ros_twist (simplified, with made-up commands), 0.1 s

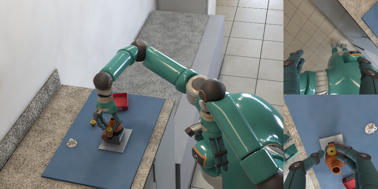R 415 -329 1060, 0 0 -100, 64 -77 0, 28, tips 0 -24 146, 12 22 146, -12 22 146. L 247 177 1300, 0 0 -100, 0 -100 0, 126, tips 0 75 145, 12 -74 147, -12 -74 147. Base. Camera 763 991 2288, -28 -73 -62, -91 40 -6

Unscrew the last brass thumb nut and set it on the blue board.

right_twist: {linear: {x: 0.004, y: -0.001, z: -0.021}, angular: {x: 0.00, y: 0.00, z: -1.99}}
right_gripper: {position: 0.029}
right_thumb: {thumb_x: 0.000, thumb_y: 0.000, thumb_z: 0.000}
right_index: {index_x: 0.000, index_y: 0.000, index_z: 0.000}
right_middle: {middle_x: 0.000, middle_y: 0.000, middle_z: 0.000}
left_twist: {linear: {x: 0.000, y: 0.000, z: 0.000}, angular: {x: 0.00, y: 0.00, z: 0.00}}
left_gripper: {position: 0.126}
left_thumb: {thumb_x: 0.000, thumb_y: 0.000, thumb_z: 0.000}
left_index: {index_x: 0.000, index_y: 0.000, index_z: 0.000}
left_middle: {middle_x: 0.000, middle_y: 0.000, middle_z: 0.000}
cmd_vel: {linear: {x: 0.000, y: 0.000}, angular: {z: 0.00}}
